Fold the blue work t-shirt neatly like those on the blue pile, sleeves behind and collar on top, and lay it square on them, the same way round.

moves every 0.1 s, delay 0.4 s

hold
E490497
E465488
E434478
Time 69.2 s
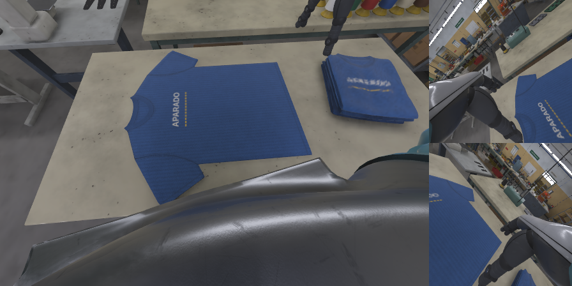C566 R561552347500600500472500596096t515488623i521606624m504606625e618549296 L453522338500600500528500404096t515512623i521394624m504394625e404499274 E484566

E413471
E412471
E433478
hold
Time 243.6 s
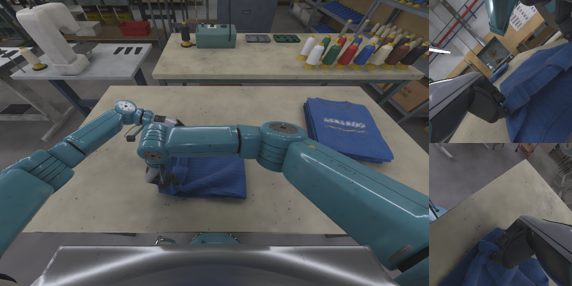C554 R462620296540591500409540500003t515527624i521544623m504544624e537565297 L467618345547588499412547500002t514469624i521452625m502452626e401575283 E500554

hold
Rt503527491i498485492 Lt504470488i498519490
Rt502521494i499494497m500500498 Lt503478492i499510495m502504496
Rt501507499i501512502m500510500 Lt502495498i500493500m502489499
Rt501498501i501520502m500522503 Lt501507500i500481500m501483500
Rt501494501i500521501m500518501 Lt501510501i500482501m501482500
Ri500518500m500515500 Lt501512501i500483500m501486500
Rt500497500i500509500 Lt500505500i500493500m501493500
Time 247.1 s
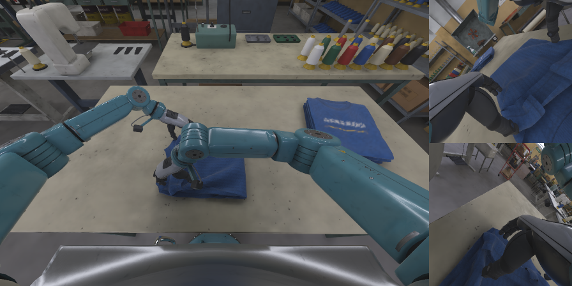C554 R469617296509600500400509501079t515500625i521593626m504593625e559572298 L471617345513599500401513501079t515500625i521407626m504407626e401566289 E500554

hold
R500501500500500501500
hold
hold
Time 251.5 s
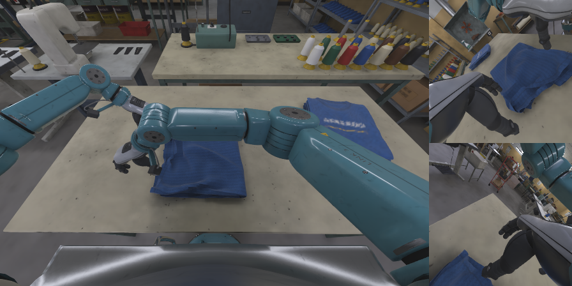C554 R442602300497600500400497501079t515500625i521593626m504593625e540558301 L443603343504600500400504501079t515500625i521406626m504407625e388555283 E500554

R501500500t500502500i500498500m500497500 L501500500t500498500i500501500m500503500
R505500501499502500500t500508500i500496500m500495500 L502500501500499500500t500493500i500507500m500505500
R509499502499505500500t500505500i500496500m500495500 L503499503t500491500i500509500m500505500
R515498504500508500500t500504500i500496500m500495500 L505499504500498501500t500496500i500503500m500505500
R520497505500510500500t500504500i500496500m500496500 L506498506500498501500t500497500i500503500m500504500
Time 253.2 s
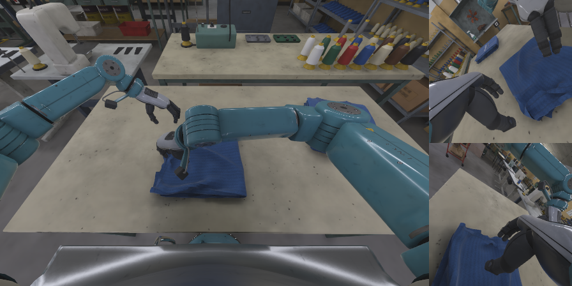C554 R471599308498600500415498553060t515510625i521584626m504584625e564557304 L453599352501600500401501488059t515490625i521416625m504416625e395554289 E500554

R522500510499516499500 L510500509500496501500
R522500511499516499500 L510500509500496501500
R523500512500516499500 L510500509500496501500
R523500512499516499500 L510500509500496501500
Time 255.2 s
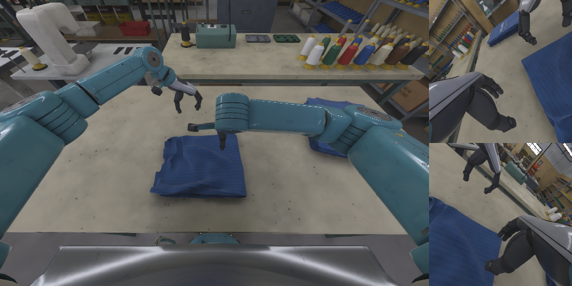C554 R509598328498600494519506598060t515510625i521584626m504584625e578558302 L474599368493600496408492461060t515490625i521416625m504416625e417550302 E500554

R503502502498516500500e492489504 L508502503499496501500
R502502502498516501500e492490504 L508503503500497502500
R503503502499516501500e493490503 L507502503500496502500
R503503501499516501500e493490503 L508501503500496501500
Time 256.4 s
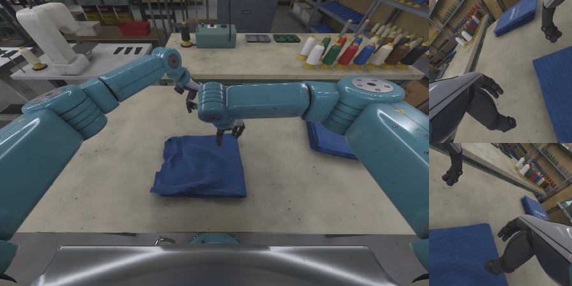C554 R512602330490599492578513562060t515510625i521584626m504584625e569545306 L483601372488599492417486446060t515490625i521416625m504416625e428549305 E500554

R500500500500500500500
hold
R500500500
B498503493
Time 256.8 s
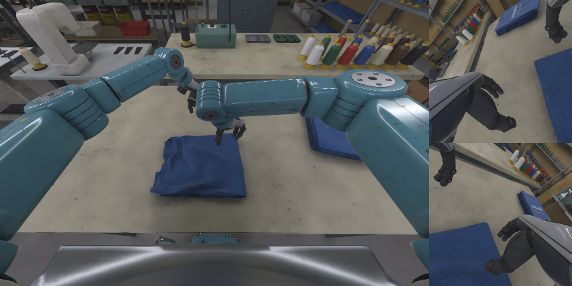C554 R512602330488599493582514555060t515510625i521584626m504584625e567542307 L484602372488599492418486445060t515490625i521416625m504416625e429549305 E500554

B495509481
B492516467
B489522455
B487528445
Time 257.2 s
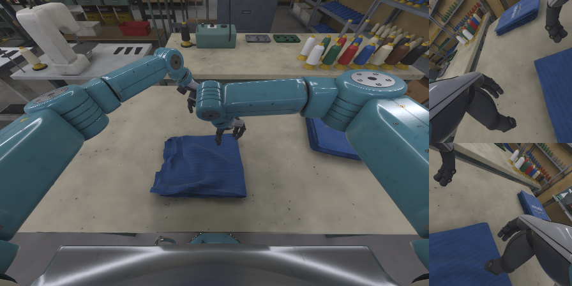C554 R512602330488599493582514555060t515510625i521584626m504584625e567542307 L484602372488599492418486445060t515490625i521416625m504416625e429549305 E500554

B486532437
B485535432
B484536429
B484536428
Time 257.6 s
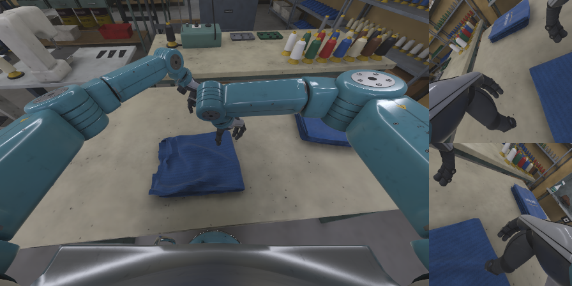C554 R512602330488599493582514555060t515510625i521584626m504584625e567542309 L484602372488599492418486445060t515490625i521416625m504416625e428549304 E500554

B484534430
B485532435
B487529443
B489524453
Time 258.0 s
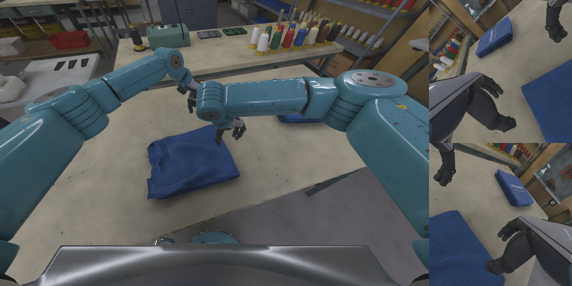C554 R512602330488599493582514555060t515510625i521584626m504584625e567542310 L484602372488599492418486445060t515490625i521416625m504416625e428549304 E500554

B491518464
B494511476
B498505489
hold
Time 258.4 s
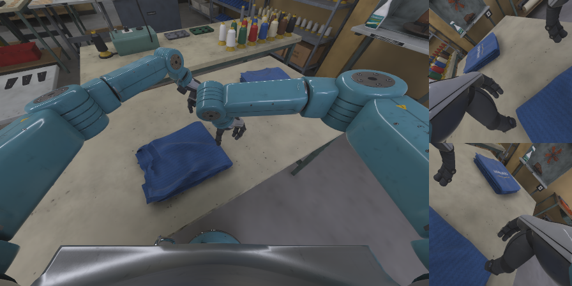C554 R512602330488599493582514555060t515510625i521584626m504584625e567542309 L484602372488599492418486445060t515490625i521416625m504416625e429549305 E500554

hold
hold
hold
hold
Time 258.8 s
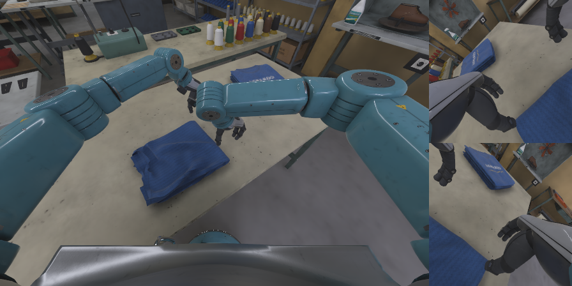C554 R512602330488599493582514555060t515510625i521584626m504584625e568542307 L484602372488599492418486445060t515490625i521416625m504416625e429549305 E500554

hold
R500502500t500504500i500496500m500496500 L499502500t500495500i500505500m500504500
R499504499499500501500t500505500m500495500e500496500 L499504499499500501500m500505500
R498507498i500495500m500495500e500495500 L498507498499500502500t500495500i500505500m500505500
R498508498499500502500t500501500i500499500m500499500e501497500 L498509497499500502500i500502500m500501500
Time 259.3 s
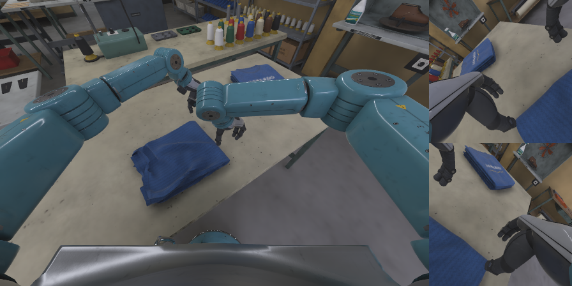C554 R512602330488599493582514555060t515510625i521584626m504584625e568542307 L484602372488599492418486445060t515490625i521416625m504416625e429549305 E500554

R498511498498501503500t500508499i500495499m500497499e501503500 L496511497499500502500t501489498i500507499m500503499
R498512498498501503500t500501500i500498500m500498500 L496512497498501502500t500499500i500501500m500501500
R497514498498500503500t500505500i500495500m500497500 L496514497498501503500t500491499i500506500m500505500
R497513497498500503500t500498500i500501500m500500501 L496514497498500503500t499504501i500497501m500500501
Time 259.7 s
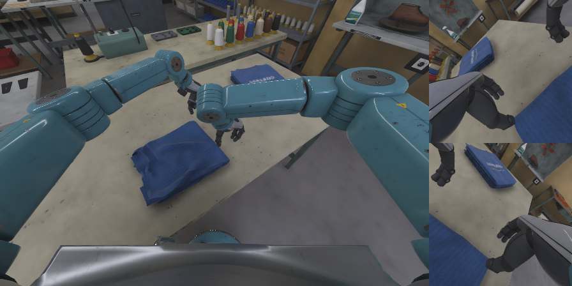C554 R512604330487599492582515555051t515514625i521580626m504580625e567541307 L483604371487599491418484445050t515486625i521421625m504421625e429550305 E500554

R498512498498500502500i500501500 L496512497498500503500
R498510498499500502500 L497510497
R498507499499500502500 L498507498499500502500
R499505499 L498505499
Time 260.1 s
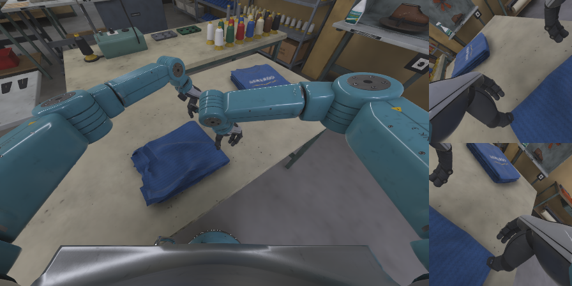C554 R510609329483598489581521554044t515518624i521576625m504577625e568544306 L482609370483598489418480446039t515479624i521426625m504424625e430551305 E500554

L499503499
hold
L500500500
hold
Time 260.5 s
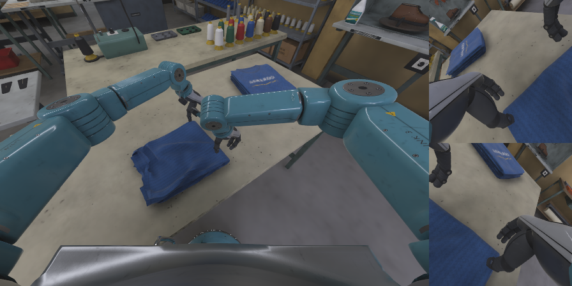C554 R510613328480597487581524554047t515516624i521578625m504578626e568547306 L480613369480597487419476446047t515484625i521422626m504422626e431553305 E500554

R500501500
R500502500 L500501499
R499504500 L499504499
R499507499 L499507499
R499509499 L499509499500501500500
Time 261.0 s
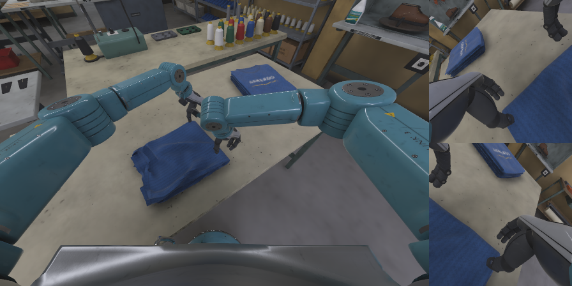C554 R510614328480597487581524554047t515516624i521578625m504578626e568547306 L480614369480597487419476446047t515484625i521422626m504422626e431553305 E500554

R499511499500501500500 L499510499
R498512499 L498512499
R498513499 L498513498
R499513499 L499513498
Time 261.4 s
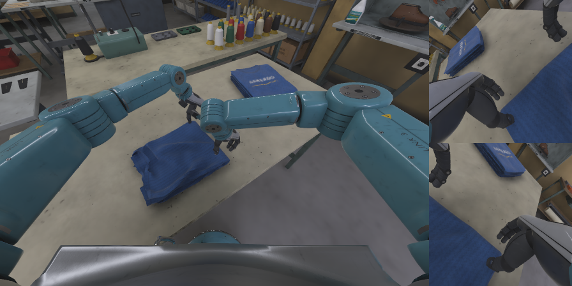C554 R509616327480597487581524554047t515516624i521578625m504578626e568548306 L480616368480597487419476446047t515484625i521422626m504422626e430554304 E500554

R500512499 L499511499
R500510499 L500510500
R499507500 L499508500
R499505500e498499500 L499506500
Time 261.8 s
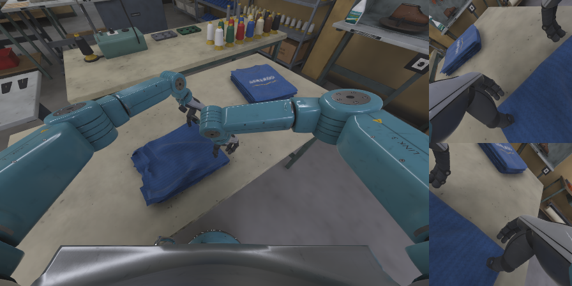C554 R509621327480597487581524553047t515516624i521578625m504578626e566551305 L479621368480597487419476447047t515484625i521422626m504422626e431557304 E500554

R499503500
hold
hold
hold
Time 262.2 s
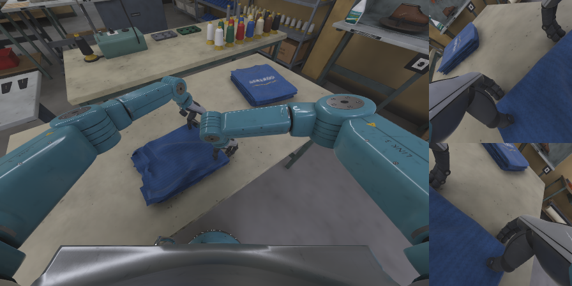C554 R508625327480597487581524553047t515516624i521578625m504578626e566554305 L479625367480597487419476447047t515484625i521422626m504422626e431559303 E500554

L500501500
R500501500
L500502499
R500502500 L499502499499500500500
hold
R500502499
Rm500500499 Li500501499
